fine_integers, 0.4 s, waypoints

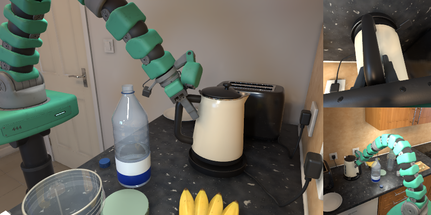R 690 164 164, 49 28 -82, -48 88 1, 24. Camera 906 -371 385, -49 80 -33, 86 52 -2
68961,16410,16443,-6248,24760,2062,2387

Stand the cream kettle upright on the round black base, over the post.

69210,16214,16968,-6097,24348,2026,0
